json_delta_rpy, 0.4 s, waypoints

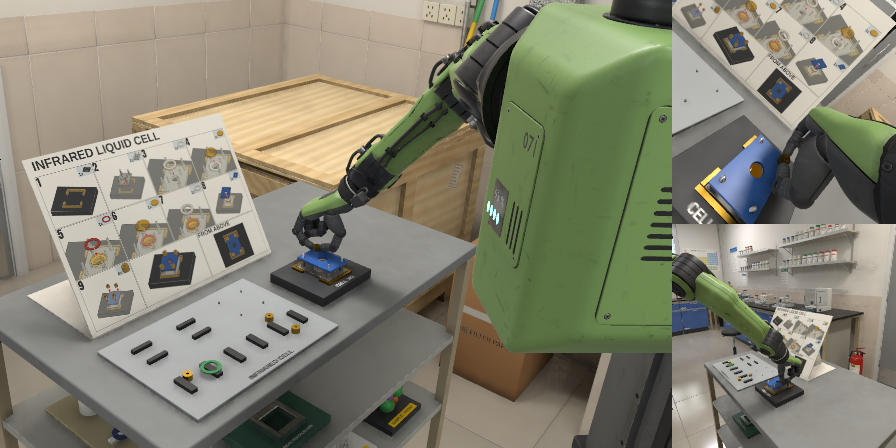R 199 -719 45, 0 -1 -100, 87 -50 0, 4, tips 18 33 106, 18 60 109, 7 44 63, -10 43 56. Base. Camera 320 457 658, -12 -90 -42, -99 10 7

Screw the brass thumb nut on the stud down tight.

{"arm": {"position": {"x": 0.8, "y": 0.1, "z": 14.2}, "rotation": {"roll": -1.8, "pitch": 0.1, "yaw": 13.1}, "grip": 0.09, "thumb": {"thumb_x": 0.1, "thumb_y": -3.1, "thumb_z": 0.2}, "index": {"index_x": 0.0, "index_y": 3.1, "index_z": -0.8}, "middle": {"middle_x": 0.0, "middle_y": -0.5, "middle_z": 2.0}, "ring": {"ring_x": 0.0, "ring_y": -1.3, "ring_z": 2.1}}}
